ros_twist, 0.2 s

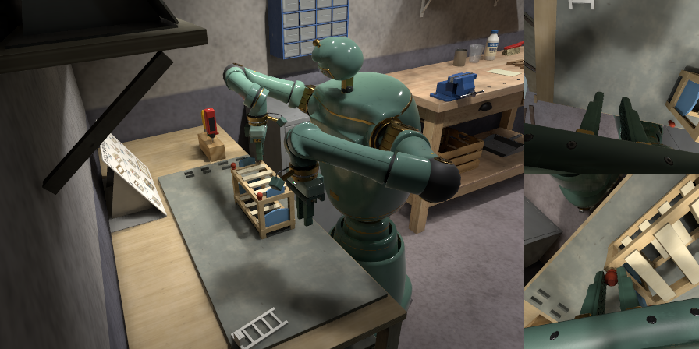R 398 -111 182, 0 -3 -100, 50 86 -3, 17. L 462 309 199, 0 1 -100, -1 -100 -1, 24. Base. Camera 852 991 763, -33 -81 -48, -91 41 -7

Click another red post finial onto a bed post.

right_twist: {linear: {x: 0.002, y: -0.001, z: -0.019}, angular: {x: 0.00, y: 0.00, z: 0.00}}
right_gripper: {position: 0.000}
left_twist: {linear: {x: 0.000, y: 0.000, z: 0.000}, angular: {x: 0.00, y: 0.00, z: 0.00}}
left_gripper: {position: 0.024}
cmd_vel: {linear: {x: 0.000, y: 0.000}, angular: {z: 0.00}}
